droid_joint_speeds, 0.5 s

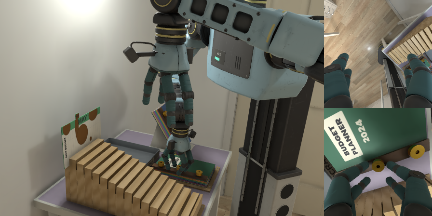R joints 6 50 -74 127 18 -80 -39, 182 -146 62, 1 0 -100, -41 91 0, 33, tips 19 -25 132, 19 24 131, -19 24 131, -19 -24 131. L joints 98 58 -80 115 -79 104 -31, 415 218 443, 0 0 -100, 0 -100 0, 112, tips 19 66 131, 19 -66 131, -19 -66 131, -19 66 131. Torso joints 852. Base. Camera 681 778 663, -39 -86 -33, -92 40 6

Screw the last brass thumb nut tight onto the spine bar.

[0.43, -0.01, -0.55, 0.02, 0.02, 0.05, -1.75, 0.70, 0.000, 0.000, 0.000, 0.000, 0.000, 0.000, 0.000, 0.000, 0.000, 0.000, 0.000, 0.000, 0.00, 0.00, 0.00, 0.00, 0.00, 0.00, 0.00, 0.00, 0.000, 0.000, 0.000, 0.000, 0.000, 0.000, 0.000, 0.000, 0.000, 0.000, 0.000, 0.000, 0.000, 0.000, 0.000, 0.000]
